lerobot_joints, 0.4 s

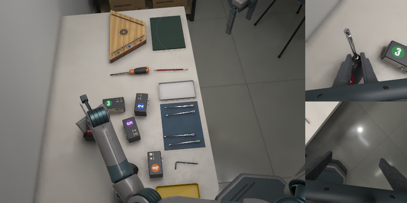R joints 98 39 -83 70 -88 103 -148, 721 -333 213, 0 0 -100, 0 -100 0, 128. L joints 62 41 -42 70 49 -73 -162, 855 456 69, 57 3 -82, 5 -100 0, 23. Torso joints 628. Camera 228 550 1126, 41 -30 -86, -64 -77 -4
{"right_j1.pos": 97.9, "right_j2.pos": 38.5, "right_j3.pos": -82.9, "right_j4.pos": 70.3, "right_j5.pos": -88.3, "right_j6.pos": 103.3, "right_j7.pos": -147.6, "right_grip.pos": 100, "left_j1.pos": 61.6, "left_j2.pos": 41.1, "left_j3.pos": -42.3, "left_j4.pos": 69.5, "left_j5.pos": 48.7, "left_j6.pos": -72.9, "left_j7.pos": -162.3, "left_grip.pos": 18, "t1.pos": 627.6}

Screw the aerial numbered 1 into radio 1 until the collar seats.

{"right_j1.pos": 97.9, "right_j2.pos": 38.5, "right_j3.pos": -82.9, "right_j4.pos": 70.2, "right_j5.pos": -88.3, "right_j6.pos": 103.3, "right_j7.pos": -147.7, "right_grip.pos": 100, "left_j1.pos": 65.7, "left_j2.pos": 31.5, "left_j3.pos": -45.4, "left_j4.pos": 64.8, "left_j5.pos": 26.8, "left_j6.pos": -88.2, "left_j7.pos": -122.9, "left_grip.pos": 18, "t1.pos": 627.7}
